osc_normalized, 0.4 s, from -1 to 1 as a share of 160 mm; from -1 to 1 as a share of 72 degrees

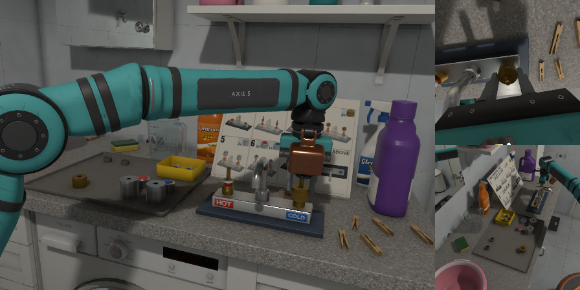R 679 -518 93, 0 0 -100, 19 -98 0, 39. Camera -70 -622 381, 89 38 -26, 40 -91 4

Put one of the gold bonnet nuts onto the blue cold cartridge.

[0.000, -0.004, 0.006, 0.000, 0.000, -0.003, 0.47]
